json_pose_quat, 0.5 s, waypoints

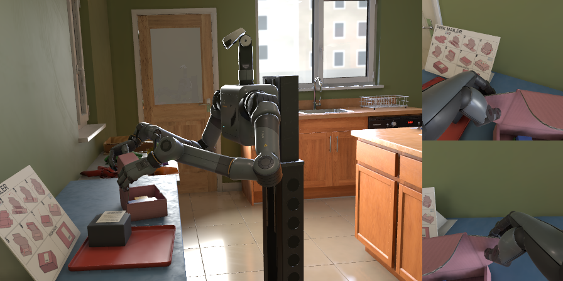R 604 -155 970, 21 66 -72, 95 -32 -2, 14, tips 17 31 123, 25 62 125, 6 61 124, -14 62 121. L 591 140 967, 25 -65 -72, -92 -38 2, 16, tips 17 -30 123, 25 -63 125, 6 -64 124, -14 -63 121. Base. Camera 720 1641 1351, -29 -94 -16, -95 30 -4
{"right": {"position": [0.604, -0.155, 0.970], "rotation": [0.226, -0.757, -0.536, -0.298], "gripper": 0.014, "thumb": [0.017, 0.031, 0.123], "index": [0.025, 0.062, 0.125], "middle": [0.006, 0.061, 0.124], "ring": [-0.014, 0.062, 0.121]}, "left": {"position": [0.591, 0.140, 0.967], "rotation": [0.219, 0.772, -0.511, 0.307], "gripper": 0.016, "thumb": [0.017, -0.030, 0.123], "index": [0.025, -0.063, 0.125], "middle": [0.006, -0.064, 0.124], "ring": [-0.014, -0.063, 0.121]}, "base": [0.000, 0.000, 0.000]}

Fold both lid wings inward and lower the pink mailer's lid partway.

{"right": {"position": [0.586, -0.149, 0.970], "rotation": [0.156, -0.841, -0.388, -0.344], "gripper": 0.004, "thumb": [0.017, 0.035, 0.123], "index": [0.024, 0.055, 0.124], "middle": [0.006, 0.056, 0.124], "ring": [-0.014, 0.059, 0.121]}, "left": {"position": [0.574, 0.134, 0.968], "rotation": [0.146, 0.850, -0.360, 0.355], "gripper": 0.005, "thumb": [0.017, -0.032, 0.123], "index": [0.025, -0.054, 0.125], "middle": [0.006, -0.055, 0.124], "ring": [-0.014, -0.064, 0.122]}}
